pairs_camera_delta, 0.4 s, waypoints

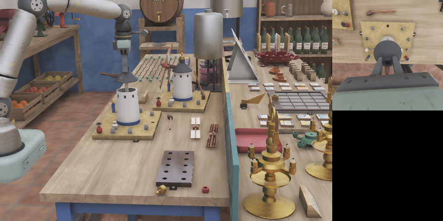R -169 -176 1833, 3 95 30, 1 30 -95, 27. Base. Camera 647, -3 -95 -31

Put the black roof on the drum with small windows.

position x=+0 y=+16 z=+5 rotation rx=+0.1 ry=-0.6 rz=-0.2 grip=-27 | base forward=+0 left=+0 turn_left=+0.0
